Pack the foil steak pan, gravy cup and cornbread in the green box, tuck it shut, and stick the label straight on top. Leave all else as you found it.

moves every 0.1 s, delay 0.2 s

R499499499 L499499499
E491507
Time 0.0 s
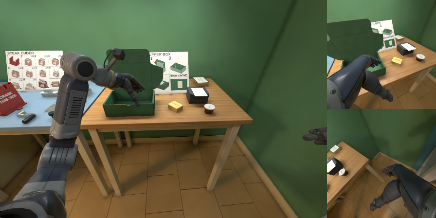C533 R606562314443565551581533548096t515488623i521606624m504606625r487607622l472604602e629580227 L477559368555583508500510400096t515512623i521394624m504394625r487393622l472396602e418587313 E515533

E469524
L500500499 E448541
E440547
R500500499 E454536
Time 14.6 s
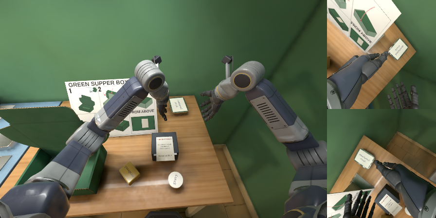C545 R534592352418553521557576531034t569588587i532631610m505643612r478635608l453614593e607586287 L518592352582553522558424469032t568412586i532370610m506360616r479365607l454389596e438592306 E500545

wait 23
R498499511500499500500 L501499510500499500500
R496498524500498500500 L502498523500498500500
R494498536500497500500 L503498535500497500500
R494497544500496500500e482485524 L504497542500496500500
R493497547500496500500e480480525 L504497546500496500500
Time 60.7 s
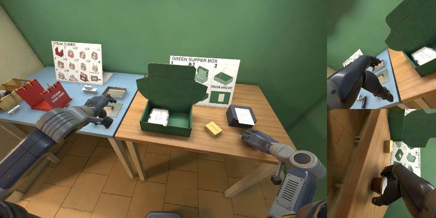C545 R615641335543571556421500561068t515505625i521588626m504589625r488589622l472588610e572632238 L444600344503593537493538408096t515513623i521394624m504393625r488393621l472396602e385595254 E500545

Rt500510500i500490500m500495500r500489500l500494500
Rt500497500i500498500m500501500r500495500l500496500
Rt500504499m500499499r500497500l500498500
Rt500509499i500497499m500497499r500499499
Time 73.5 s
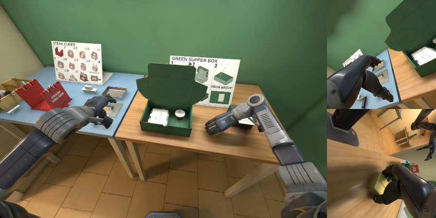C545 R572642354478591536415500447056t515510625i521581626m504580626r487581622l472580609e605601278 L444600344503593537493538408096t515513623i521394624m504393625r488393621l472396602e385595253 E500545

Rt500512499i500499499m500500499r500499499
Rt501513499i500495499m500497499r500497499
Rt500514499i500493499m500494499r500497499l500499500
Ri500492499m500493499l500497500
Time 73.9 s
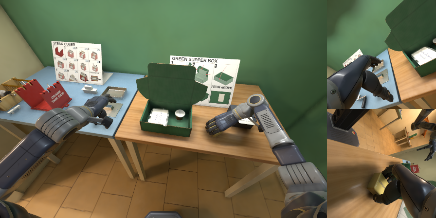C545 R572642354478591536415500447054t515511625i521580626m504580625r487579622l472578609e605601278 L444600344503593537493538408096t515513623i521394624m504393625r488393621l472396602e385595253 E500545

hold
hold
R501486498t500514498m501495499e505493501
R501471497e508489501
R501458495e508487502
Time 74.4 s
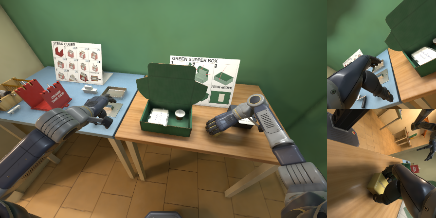C545 R572642354478591536415500447053t515511625i521579625m504578625r487578621l472575609e605601278 L444600344503593537493538408096t515513623i521394624m504393625r488393621l472396602e385595253 E500545

R499452494500501500500e508486502
R486457497500507500500e505491501
R471467500500513500500e500499501
R461481504500516501500e495507501
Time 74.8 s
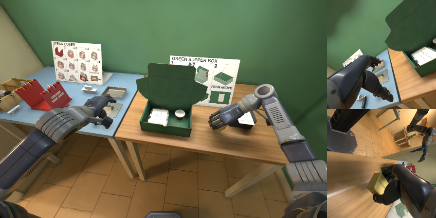C545 R572626352478591536415500447053t516511624i521579625m504578625r487578621l472575609e608596278 L444600344503593537493538408096t515513623i521394624m504393625r488393621l472396602e385595253 E500545

R456492506501517501500e491510502
R455497506501518500500e489510504
R455498506500518500500e489508506
R455498506500518501500
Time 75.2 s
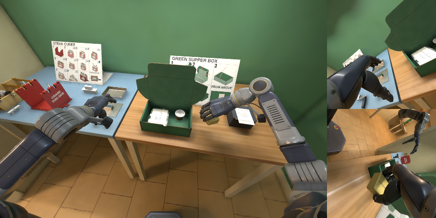C545 R557616354487591540405500468053t516511624i521579625m504578625r487578621l472575609e607598278 L444600344503593537493538408096t515513623i521394624m504393625r488393621l472396602e385595253 E500545

R455498506501518501500
R456498507501517500500
R458498506500516500500
R467498505501514501500
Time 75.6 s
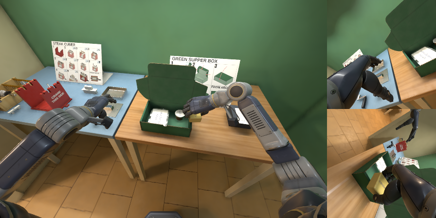C545 R537616357498591542400500496053t516511624i521579625m504578625r487578621l472575609e601601282 L444600344503593537493538408096t515513623i521394624m504393625r488393621l472396602e385595253 E500545

R478498503501510500500e491497511
R489499500e496496507
hold
R501499499
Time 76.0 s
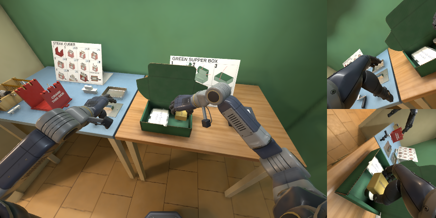C545 R523615360507591542401500516053t516511624i521579625m504578625r487578621l472575609e596600289 L444600344503593537493538408096t515513623i521394624m504393625r488393621l472396602e386595253 E500545

R501499499500500501500
R500501499
R500511499
R501521500
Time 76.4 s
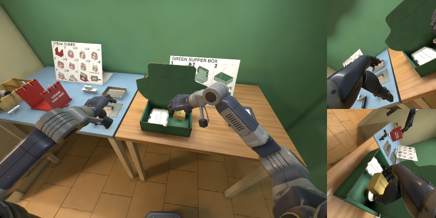C545 R522615360507591542401500517053t516511624i521579625m504578625r487578621l472575609e595600289 L444600344503593537493538408096t515513623i521394624m504393625r488393621l472396602e385595253 E500545

R501529500
R501532499
R501531499
R501528499
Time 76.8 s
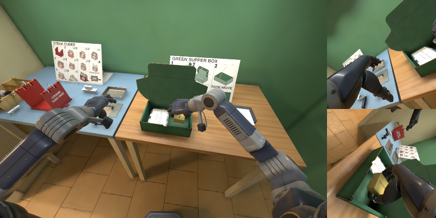C545 R522624360507591541401500517053t516511624i521579625m504578625r487578621l472575609e594604286 L444600344503593537493538408096t515513623i521394624m504393625r488393621l472396602e385595253 E500545

R500523499t499514499m500495499r501498500e498507493
R500517499
R500514499
R501511499
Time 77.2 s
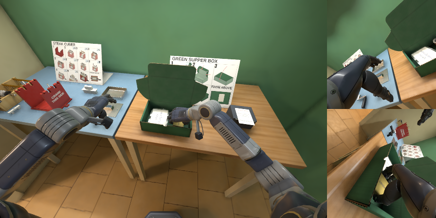C545 R522636360507591542401500517053t516511624i521579625m504578625r487578621l472575609e593610281 L444600344503593537493538408096t515513623i521394624m504393625r488393621l472396602e385595253 E500545

R501506499
hold
hold
R500500499t499511499i500495500m500496499
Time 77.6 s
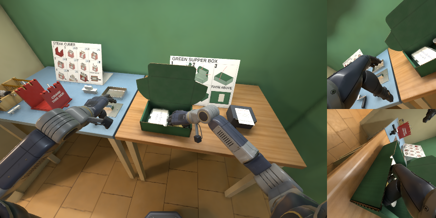C545 R522642360507591541401500517053t515511624i521579625m504578625r488578622l472575609e592612279 L444600344503593537493538408096t515513623i521394624m504393625r488393621l472396602e385595253 E500545

Rt500504500i500498500m500499500r500499500
Rt500499500i500501500m500501500r500501500l500501500
Rt500498500i500502500m500502500r500502500l500503500
Rt500497500i500504500m500503500r500504500l500504500
Rt500496500i500504500m500504500r500505500l500505500
Rt500495500i500507500m500508500r500509500l500513499
Rt500498500
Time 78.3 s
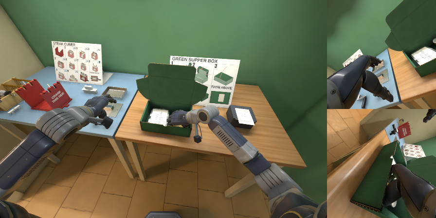C545 R522642360507591542401500517058t515508624i521581625m504581625r488580622l472578609e592612279 L444600344503593537493538408096t515513623i521394624m504393625r488393621l472396602e385595253 E500545

hold
Rt500501500m500503500
hold
hold
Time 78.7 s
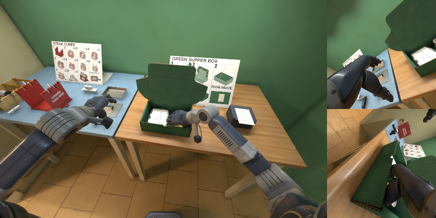C545 R522642360507591542401500517068t515505624i521588625m504587625r488589622l472591608e592612279 L444600344503593537493538408096t515513623i521394624m504393625r488393621l472396602e385595253 E500545

R500497499m500503500
R500489499
R500479499
R501471499m500501500
R501466499m500499500
R500464499
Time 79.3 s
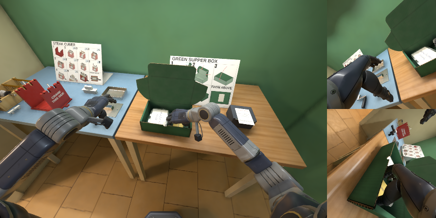C545 R522637360507591542401500517069t515505624i521588625m504590625r488589622l472591608e592610281 L444600344503593537493538408096t515513623i521394624m504393625r488393621l472396602e385595253 E500545

R500464499e505481516
R500471499m500499500
R500481499
R500490499
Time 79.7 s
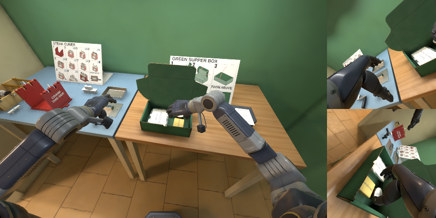C545 R522622360507591542401500517069t515505624i521588625m504589625r488589622l472591608e594603287 L444600344503593537493538408096t515513623i521394624m504393625r488393621l472396602e385595253 E500545

hold
hold
hold
hold
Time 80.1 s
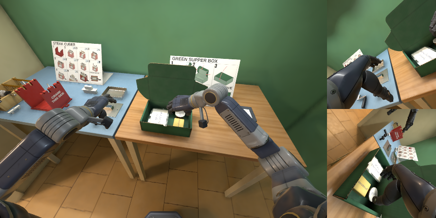C545 R522616360507591542401500517068t515505624i521588625m504589625r488589622l472591608e595601289 L444600344503593537493538408096t515513623i521394624m504393625r488393621l472396602e385595253 E500545

hold
R502499499
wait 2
R500500499
hold
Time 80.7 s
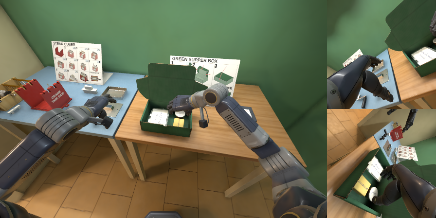C545 R522616360507591542401500517068t515505624i521588625m504589625r488589622l472591608e595601289 L444600344503593537493538408096t515513623i521394624m504393625r488393621l472396602e385595253 E500545

B500501499
B502509489
B505522472
B508534456
R495499500500500499500 B509539450
B508536455
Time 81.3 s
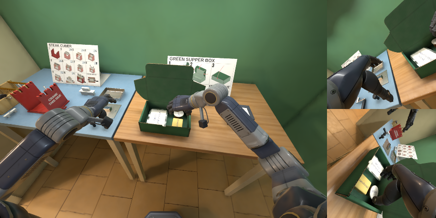C545 R522617361506591542401499517068t515505624i521588625m504589625r488589622l472591608e593601289 L443599344503593538493538408096t515513623i521394624m504393625r488393621l472396602e383595254 E500545

B506526469
B502511487
hold
hold
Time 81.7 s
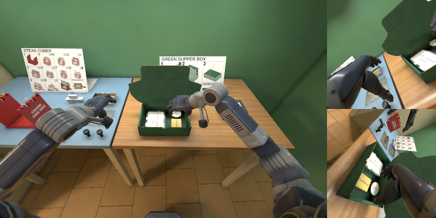C545 R523616360508591542401501517068t515505624i521588625m504589625r488589622l472591608e597600289 L444600344504593537493537408096t515513623i521394624m504393625r488393621l472396602e388595253 E500545

hold
hold
hold
hold
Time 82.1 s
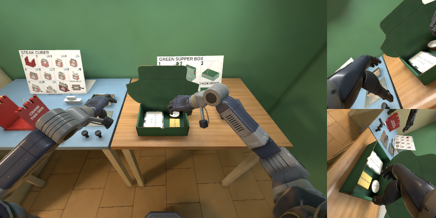C545 R522616360507591542401500517068t515505624i521588625m504589625r488589622l472591608e594601289 L444599344503593538492538408096t515513623i521394624m504393625r488393621l472396602e384595254 E500545

hold
hold
hold
hold
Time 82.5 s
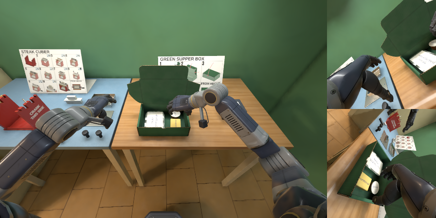C545 R522616360507591542401500517068t515505624i521588625m504589625r488589622l472591608e595601289 L444600344503593537493538408096t515513623i521394624m504393625r488393621l472396602e386595253 E500545

hold
R500499499e500501502 L500499499e499501503
Re500503504 Le498502505
Re500503505 Le498502506
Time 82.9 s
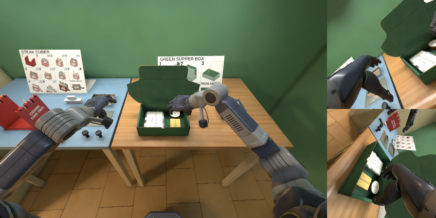C545 R522616360507591542401500517068t515505624i521588625m504589625r488589622l472591608e595601289 L444600344503593537493538408096t515513623i521394624m504393625r488393621l472396602e385595253 E500545

Re500504505 Le498502507
Re500505505 Le497503508
Re500506506 Le497503509
Re500506507 Le497504509
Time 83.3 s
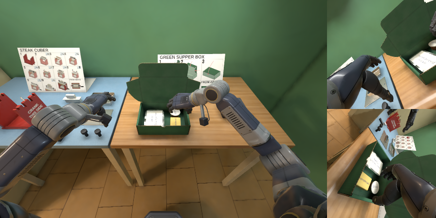C545 R522613360507591542401500517068t515505624i521588625m504589625r488589622l472591608e595598290 L444596344503593537493538408096t515513623i521394624m504393625r488393621l472396602e384592255 E500545

Re500506508 Le497504510
R500498499e500507508 Le497504510
Re499507508 L501498499e497505511
Re499507508 Le498505510
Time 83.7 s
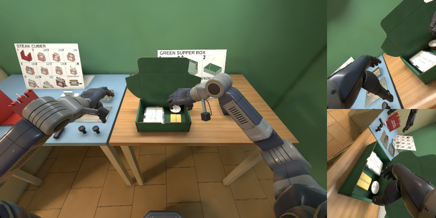C545 R522606360507591542401500517068t515505624i521588625m504589625r488589622l472591608e596594293 L444589344503593537493538408096t515513623i521394624m504394625r488393621l472396602e383587259 E500545

Re499507508 Le498504509
Re499507507 Le498504509
Re499507507 L500499499e499505509
Re499507507 Le499505508
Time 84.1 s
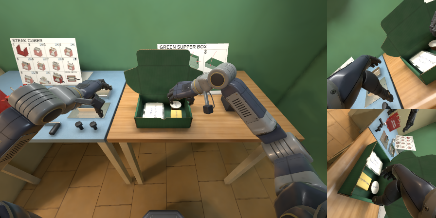C545 R522597360507591542401500517068t515505624i521588625m504589625r488589622l472591608e596589296 L444581344503593537493538408096t515513623i521394624m504394625r488393621l472396602e382581263 E500545

Re498507507 Le499505508
Re498506507 Le500505508
Re499506506 Le500505507
Re498506506 Le500505507
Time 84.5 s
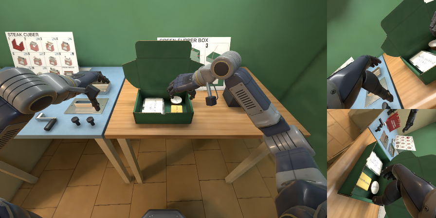C545 R522588360507591542401500517068t515505624i521588625m504589625r488589622l472591608e595584299 L444572344503593537493538408096t515513623i521394624m504394625r488393621l472396602e381574266 E500545

R501500499e498506506 Le501505507
Re498506506 L500500499e501505506
Re497506506 Le501505506
Re497506505 Le501505506
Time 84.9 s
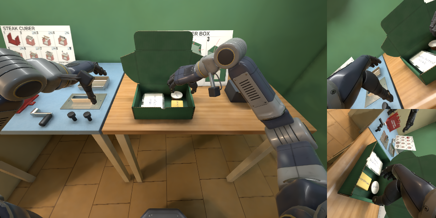C545 R522580360507591542401500517068t515505624i521588625m504589625r488589622l472591608e595578302 L444563344503593537493538408096t515513623i521394624m504394625r488393621l472396602e381568269 E500545

Re497504504 Le501504505
Re498503503 L501500499e501503503
R500500499 Le501504503
hold
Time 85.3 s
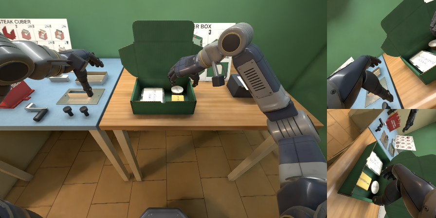C545 R522572360507591542401500517068t515505624i521588625m504589625r488589622l472591608e594572304 L444555344503593537493537408096t515513623i521394624m504394625r488393621l472396602e381562271 E500545

Re499502501 Le500501501
hold
hold
hold
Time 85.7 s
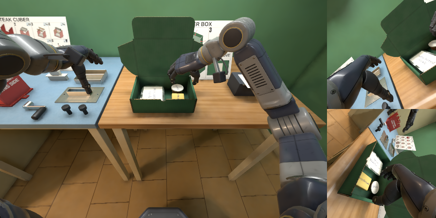C545 R522570360507591542401500517068t515505624i521588625m504589625r488589622l472591608e593571305 L444553344503593537493538408096t515513623i521394624m504394625r488393621l472396602e382560272 E500545

hold
R498491499501506504500t500505500i500495500m500495500r500495500l500493501 L497498502506502499500t500495501i500510501m500505500r500505500l500504502
R495481500502512508500t500512500i500488500m500488500r500488500l500487501 L493495505511505498500t500488501i500517501m500512500r500512500l501509505
R492476500503514509500t500512500i500488500m500488500r500488500l500493500 L491494506513506498500t500488501m500512500r500512500l501510505
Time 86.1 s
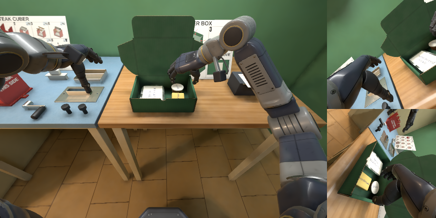C545 R522569360507591541402499518068t515505624i521588625m504588625r488589622l472591608e593570305 L444553344504592539492539408096t515513623i521395624m504394625r488393621l472396603e382560272 E500545

R492476500503514509500t500504500i500498500m500499500r500494500l500496500 L491494506514506498500t500487500i500513500m500512500r500512500l500511504
R493476500503515510500t501516498i499493499m500497499r500497500l500498500 L491494506514506498500t500487500i500513500m500512500r500512500l500510502
R493475500503515510500t500499500i500499500m500499500 L491494507514506497500t500487500i500513500m500512500r500512500l500511501
R493476500503515510500t501510498i500492499m500494499 L492495506513505498500t500487500i500505500m500512500r500512500l500507500e505529488
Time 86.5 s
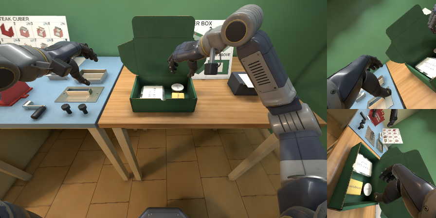C545 R519558361504590544409485538048t515516624i521578625m504579625r488577622l472580609e593568306 L440550348511583555486556419071t515497624i521414625m504409625r488408622l472410609e381572267 E500545

R493476500503515510500t499496500i500501500m500498500 L493496505511504498500t500499500m501500500r500509500l500506500e505523489
R493476500503515509500 L497498502506502499500t500491500i500506500m500502500r500506500l500504500
R493476500503514509500t499495501e494484504 L499499500t500499500i500502500m500504500
R493476500503514510500 L501499499501500500500t500496500m500505500
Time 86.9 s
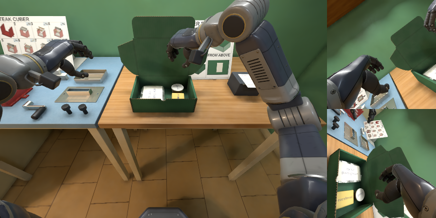C545 R515548362501588547424470557037t515522623i521573625m504575625r488576622l472578609e590564307 L437548352518571568483570431051t515486624i521423625m504418625r488422622l473420609e383585261 E500545

R494475500503515510500 L501499499m500505500
R493475500503515509500 Lt500488498i500506499m500501499
R493476500503515509500 Lt500499500i499500500m500501500
R493477500503515509500 Li500499500
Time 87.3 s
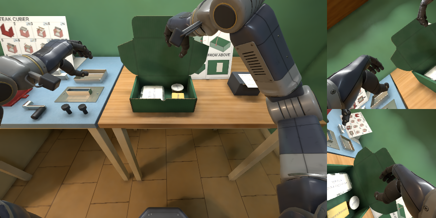C545 R512537362499586551444457571042t515518624i521575625m504575625r488576622l472578609e586556309 L437548352517570569482571432042t515482624i521425625m504424625r488424622l472422609e383586261 E500545

R493477500503515510500
R493476500503515510500
R493475501503515509500e481478502
R493473504503515509500e480475500
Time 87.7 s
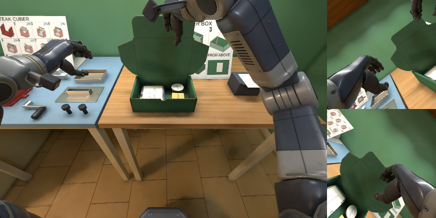C545 R508527363498584554468448579042t515518624i521575625m504575625r488576622l472578609e579548311 L437548352517571569483571432041t515481624i521425625m504424625r488424622l472422609e383586261 E500545

R493471510503514509500 Lt500501500
R495470523502511507500
R497472535502507505500
R499479542
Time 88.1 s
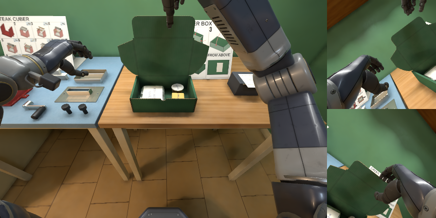C545 R505514367499582558494442581042t515518624i521575625m504575625r488576622l472578609e570538312 L437548352517571569483571432042t515481624i521425625m504424625r488424622l472422609e383586261 E500545

R501487543
R502497534501500500500e483505503
R501504522
R501505511
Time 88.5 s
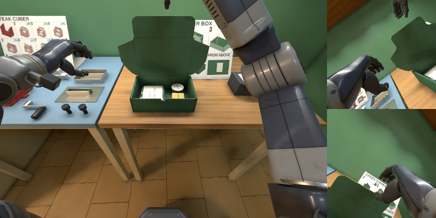C545 R504506385500581558499442581042t515518624i521575625m504575625r488576622l472578609e560533311 L437548352517571569483571432042t515482624i521425625m504424625r488424622l472422609e383586261 E500545

hold
hold
hold
hold
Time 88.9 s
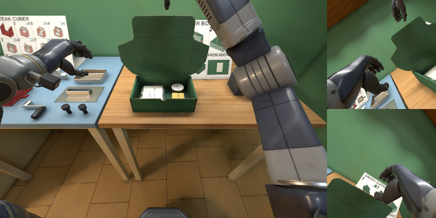C545 R504508390499581559499441581042t515518624i521575625m504575625r488576622l472578609e557535312 L437548352517571569483571432042t515482624i521425625m504424625r488424622l472422609e383586261 E500545

hold
L502499499
L503499499
hold
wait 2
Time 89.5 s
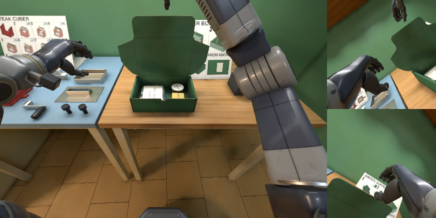C545 R504508390499581559499441581042t515518624i521575625m504575625r488576622l472578609e557535312 L437547352517571569483571432042t515482624i521425625m504424625r488424622l472422609e383586261 E500545

R501511499 L503500505498500493500t500509500i500491500m500492500r500491500l500492500
R501525500 L505501511496500486500t500517500i500482500m500483500r500484500l500487499
R502533501 L507502514495499484500t500524500i500476500m500478500r500478500l500482496
R502536501 L507502514495498483500i500481500m500481500l500486496
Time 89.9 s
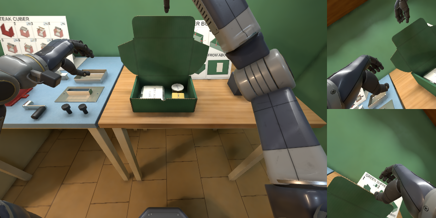C545 R504511390499581559499441581042t515518624i521575625m504575625r488576622l472578609e558536313 L438548354523571567488570430051t515486624i521420625m504420625r488419622l472417609e384586262 E500545

R502536500 L506501513495499483500t500511499r500489500
R501534500e511523502 L506501512495499484500l500496498
R501527502501500500500e509517501 L506501512495499484500l500497499
R501520503503500500500 L507501513495498483500
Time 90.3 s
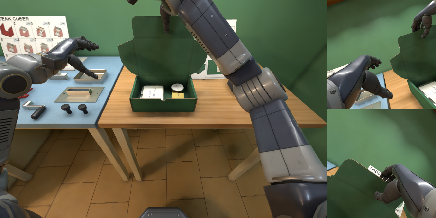C545 R504527390499581559499441581042t515518624i521575625m504575625r488576622l472578609e563548315 L441549360540568562507565425095t515507624i521397625m504398625r488399622l472401605e387590268 E500545

R501510500509500500500 L506502513495498483500e509506510
R501503495515500500500 L507502513495499483500e509507509
R501501494518500501500l501498500 L507502513496499484500e510507509
R501501495518500501500 L507502514496499484500
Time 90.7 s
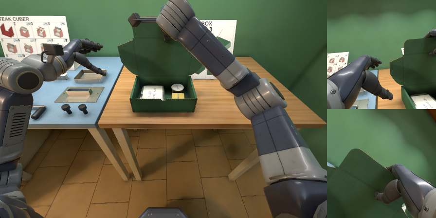C545 R504534391500574567499433574042t515518624i521575625m504575625r488576622l472579609e567555315 L444550366555560558524555420096t515508624i521397625m504398625r488398622l472400604e391593272 E500545

R502502495518500500500 L507503514495499483500
R501502495519501500500t501502500 L506503513495498483500
R501502495519501501500t501504500i500499500r500495500 L506502513495498483500
R501503495519500501500t501509499i500497500m500499500e510519495 L507502513495499484500
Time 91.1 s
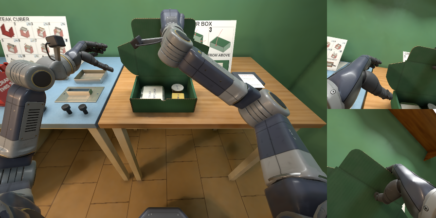C545 R504533390499553585499415553044t515516624i521575625m504575625r488576622l473579609e573563314 L447551372568548555538541417096t515508624i521397625m504398625r488398622l472400605e396596277 E500545

R502503496520500501500t501510499 L508503513495499484500
R502503496520501501500t501511499i500497500m500498500 L507503513495498483500
R502503495520501501500t501511499i500497500r500499500 L507503513495498483500
R501505494519500501500t501507499i500498500r500498500 L507503513495499483500e510505506
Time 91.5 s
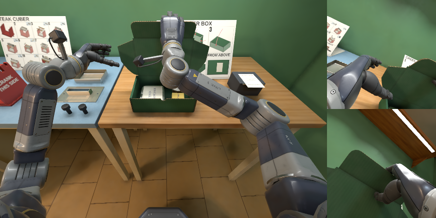C545 R504533388499528596499404528041t515517624i521573625m504574625r488571622l473579609e577571312 L450551378578533553548523415096t515508624i521397625m504398625r488398622l472400605e401600281 E500545

R501510489512500501500m500499500r500497500l500499500 L507502513496499484500
R501516486t500502500m500499500e504512495 L508503512496499484500
R501521487502501500500t500494501i500504500m500502500r500507500 L507503511495499485500
R501524491l499498501 L506502510496499487500
